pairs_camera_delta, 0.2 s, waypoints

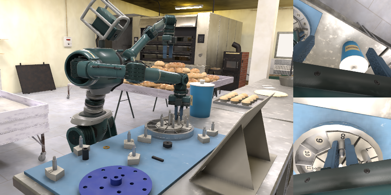R 168 109 1290, -4 98 21, 96 9 -25, 13. L 128 -251 1474, -3 98 21, 36 -18 91, 110. Base. Camera 436, 3 -98 -21

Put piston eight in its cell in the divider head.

R: position x=+0 y=+0 z=+0 rotation rx=+0.5 ry=+0.1 rz=-0.4 grip=+15 | L: position x=+0 y=+0 z=+0
